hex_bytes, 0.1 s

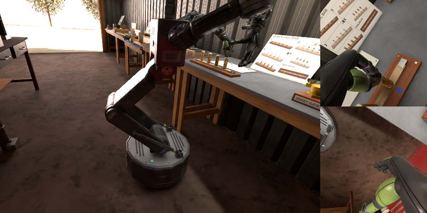R 370 122 830, -82 47 -33, 55 81 -20, 96, tips 15 -12 123, 21 106 124, 4 106 125, -13 107 122, -28 104 102. L 476 188 1203, 5 100 0, -99 5 10, 0, tips 15 -41 125, 24 -51 126, 7 -51 126, -10 -40 66, -21 -39 60. Base. Camera 1132, 2 45 89, 100 -5 0

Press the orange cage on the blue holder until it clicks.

800800800800800800000800800800800800800800800800800800800800800800800802839800800800FFF8077D87F57FB8157F97FA8217F88008007ED8058017ED800800800
